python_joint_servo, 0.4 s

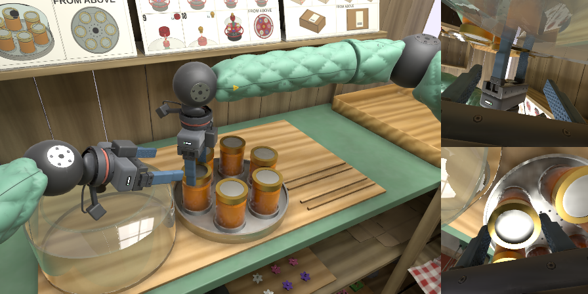R joints 104 18 -96 99 -77 86 -149, 711 118 136, 0 0 -100, 76 -65 0, 71. L joints 98 71 -95 120 140 -34 127, 690 201 193, 22 -90 -38, 97 24 0, 92. Torso joints 497. Base. Camera 191 332 559, 74 -39 -54, -45 -89 3
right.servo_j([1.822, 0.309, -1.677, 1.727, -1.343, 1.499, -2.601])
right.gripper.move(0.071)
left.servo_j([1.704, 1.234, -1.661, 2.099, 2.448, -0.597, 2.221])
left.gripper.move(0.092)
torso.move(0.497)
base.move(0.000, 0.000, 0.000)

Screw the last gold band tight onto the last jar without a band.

right.servo_j([1.875, 0.300, -1.748, 1.728, -1.303, 1.436, -1.787])
right.gripper.move(0.058)
left.servo_j([1.703, 1.232, -1.661, 2.097, 2.449, -0.599, 2.221])
